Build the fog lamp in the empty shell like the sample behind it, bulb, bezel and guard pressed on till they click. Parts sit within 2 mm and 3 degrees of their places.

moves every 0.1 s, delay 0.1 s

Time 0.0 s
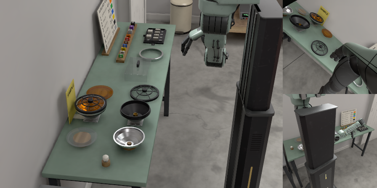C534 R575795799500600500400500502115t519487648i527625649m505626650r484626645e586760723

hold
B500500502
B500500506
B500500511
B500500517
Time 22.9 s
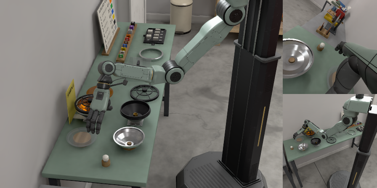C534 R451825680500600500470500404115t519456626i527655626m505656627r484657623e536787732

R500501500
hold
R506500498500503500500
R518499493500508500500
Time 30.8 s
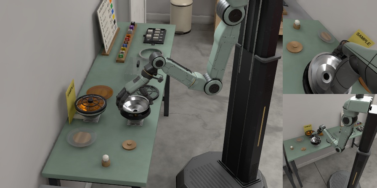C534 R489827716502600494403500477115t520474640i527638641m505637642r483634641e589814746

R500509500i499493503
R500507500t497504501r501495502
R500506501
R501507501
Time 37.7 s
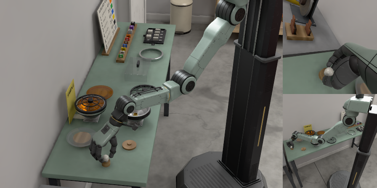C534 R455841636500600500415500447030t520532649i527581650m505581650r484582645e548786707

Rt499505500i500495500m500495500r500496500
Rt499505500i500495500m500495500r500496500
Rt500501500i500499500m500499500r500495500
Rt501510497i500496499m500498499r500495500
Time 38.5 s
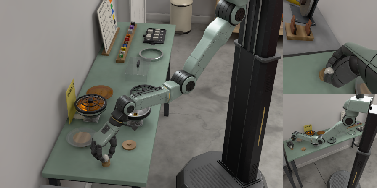C534 R455841636500600500415500447018t520539648i528576650m505576650r484572645e548786707

R501487501t501515496i499488497m501492498
R501479502
R504476510500501500500
R509476524500502500500t502517495i499490497
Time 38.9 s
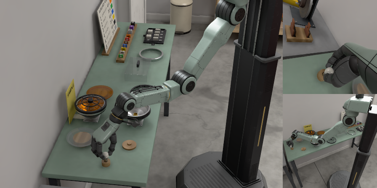C534 R455836637500600500415500447018t520539649i528575650m505576650r484570645e548786707

R514479536500503500500t502520493i499489496m500492497
R518482543500504500500t502522493i499487496
R520485547501505500500t503525491i499486495m500491496
R520487549501506499500
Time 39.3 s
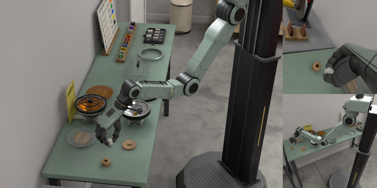C534 R461826650499600499413499451017t520539649i528575650m505576650r484570645e554795715

R520488549500506499500
R520489550501506499500
R520489551501507499500
R520490550501507499500
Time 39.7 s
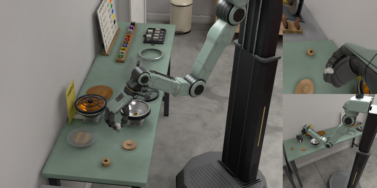C534 R470820672498600499409498459017t520539648i528575650m504576650r484570645e563803726

R520491550501507499500
R520492550501506499500
R520493550501506499500
R520495551501505499500
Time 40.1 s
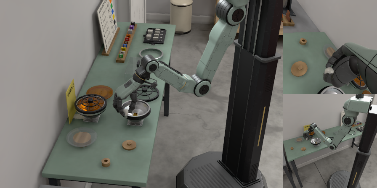C534 R479816693498600499405498469017t520539648i528575650m504576650r484570645e572809735

R520499549501504499500
R517512541501503499500
R512524531501503500500
R506530516
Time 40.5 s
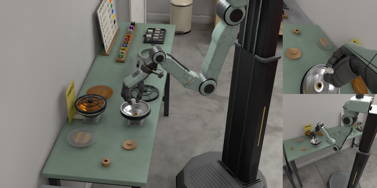C534 R488816714499600499403498475017t520539648i528575650m504576650r484570645e582812743

R502529505
R500518500t501516495i499489496m501493497
hold
R500499500500500500500t501517494m501492497
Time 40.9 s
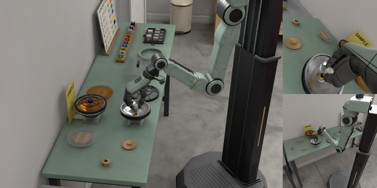C534 R489827718499600500403499477017t520539648i528575650m504576650r484570645e591814746

Rt501516495i499489497m501493497
R500501500
R500506500
R500509501499500499500
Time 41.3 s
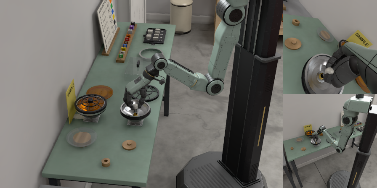C534 R489828718499600500403499477017t520539648i528575650m505576650r484570645e591814746

R500508501
R500507500500500500500
R500506499
R501506500
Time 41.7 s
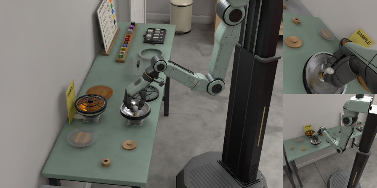C534 R489831718499600499403499476017t520539648i528575650m505576650r484570645e592814746

R500506500
R500505500
R500503500
hold
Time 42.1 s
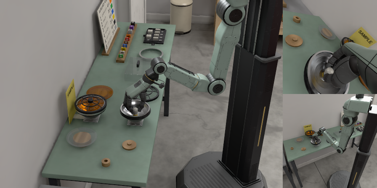C534 R489834718499600499403499476017t520539648i528575650m505576650r484570645e593814747

hold
Ri499490497
Rt501508498i499495499m500497499
Rt500499500i501500500m500500501
Ri500501500m500501500r500501500
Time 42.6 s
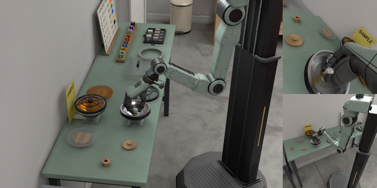C534 R489834718499600499403499476018t520538648i527576650m505576650r484570645e594814747

hold
Rt500500499i500501500m500501499r500502500
Rt500499500i500501500m500502500r500503500
Rt500494500i500505500m500505500r500506500
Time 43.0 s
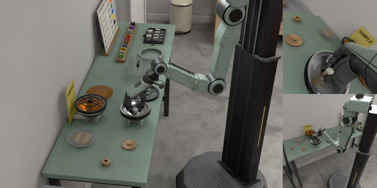C534 R489834718499600499403499476021t520537649i528577650m505577650r484571645e594814747

Rt500492500i499507499m500507499r500511500
Rt500494500i499505500m500504500
Ri500502500
Rr500502500
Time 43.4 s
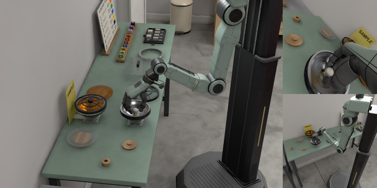C534 R489834718499600499403499476034t520530648i527583650m505584649r484581645e594814747

Ri500499500
R500493500
R500483501
R507481506
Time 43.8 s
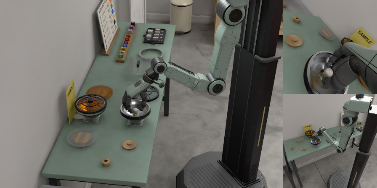C534 R489832718499600499403499476035t520529648i527583650m505583650r484583645e593814747

R517485513500500499500
R517491512
R508496506
hold
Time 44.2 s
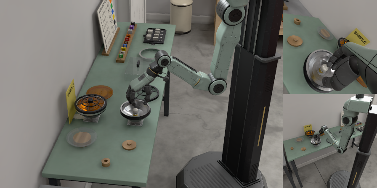C534 R495826722499600499403499477035t520529648i527583650m505583650r484583645e595815747

hold
hold
hold
R500502500
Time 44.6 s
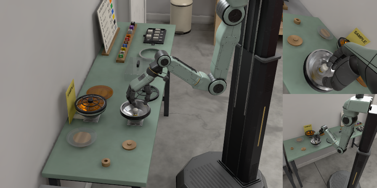C534 R495826722500600499403500476035t520529648i527583650m505583650r484583645e595815747

R500506500
R500509500
R500509500
R501512500
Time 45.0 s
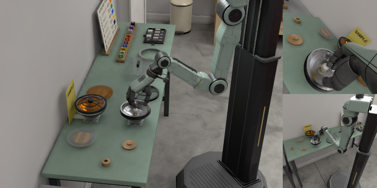C534 R495828722499600499403499476034t520529648i527582650m505583650r484583645e596815748

R501517500501500499500
R501521501i500503501
R502523501
R503523501i500505502
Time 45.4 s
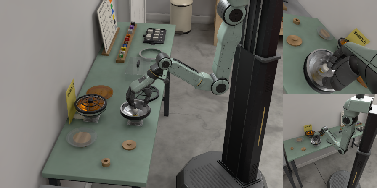C534 R494829722496600498403496477033t520529648i527579648m505583650r484583645e598815748

Ri500507503
hold
Ri500508504
R503521501t500498500i501512504m500502500r500503500
R503515501t500494500i501518503m500506499r500507500
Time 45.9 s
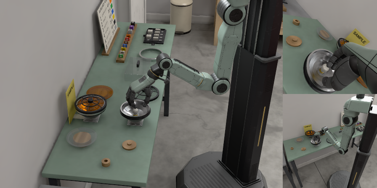C534 R494829722495600497403494477033t520529648i527579648m505583650r484583645e599815748

R502508500t500491500i501523502m500509499r500510500
R501500500t500489500i500528501m500511500r500511500
R499492499t500488500i500530499m500511500r500511500
R499484500t500483500i499509499m500511500r500511500
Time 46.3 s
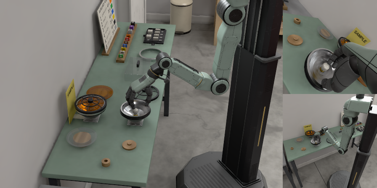C534 R495829722498600499403498476053t520523648i528600651m505592649r484593645e597815748

R501483500i500497500
R501490500t500495500i500492500
R500497500
Rt500501500i500498500
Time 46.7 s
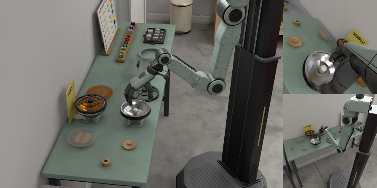C534 R495823722500600500403500476078t520507648i527606650m505603649r484604645e593814747

R500500500t500501500
R499500502t500499500i500501500m501502500r500502500
R489500510500501500500t500496500i500504500m501505500r500505500
R478501519500502500500t500492500i500508500m500508500r500508500
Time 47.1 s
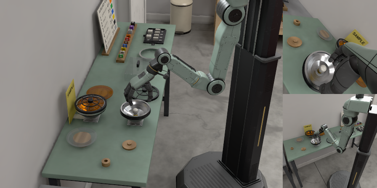C534 R495823722500600500403500476076t519508648i527604650m505603649r484604645e593814747

R469501528500504500500t500490500i500510500m500510500r500510500
R464501533500506500500t500489500i500511500m500511500r500511500
R462500535500507501500t500489500i500507501m500511501r500511500
R462500536501507501500t500490499i500507500m500511500r500509500
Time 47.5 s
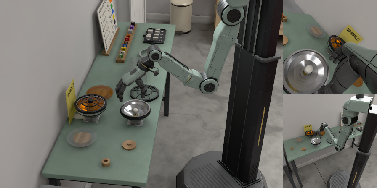C534 R482823734500600499402500482098t519497649i527615650m505615649r484615645e583813748

R462500535501508501500t500490497i500510497m500511498r500511498
R461500535500509502500t500490495i500512495m500511496r500511496
R462501535500509502500t500488494i500513493m500511494r500512494
R462502535501508501500t499489493i500512492m500511493r500510494
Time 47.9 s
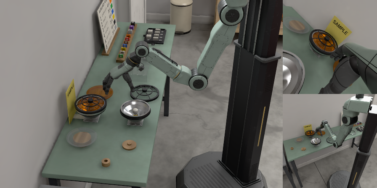C534 R466823749500600499400500494115t519485646i528627648m505629648r484629644e570809752

R462503535501508501500t498489493i500512492m500511492r500509493
R462506534501508502500t498488493i500512491m500511491r500509493
R464513533501507502500t501488491i500511491m500511491r500508493
R468520529501506501500t502490491i500511490m500511490r501509492
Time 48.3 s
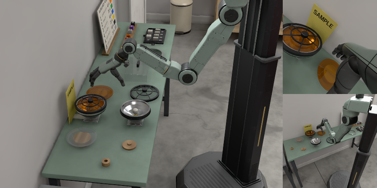C534 R449825765499600500400499506115t518470638i528642638m505643638r484641635e558803757

R478525520501504501500t502492491i500510491m500510491r501509492
R489527510501503502500t500494494r500510492
R496518503
hold
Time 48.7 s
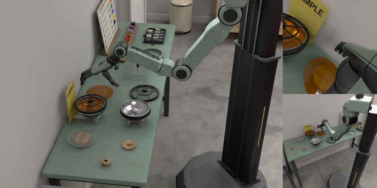C534 R439835775499600500401499512115t520458627i528655627m505655627r484653625e552800760

hold
R501500499500500500500r500500499
hold
R500500500
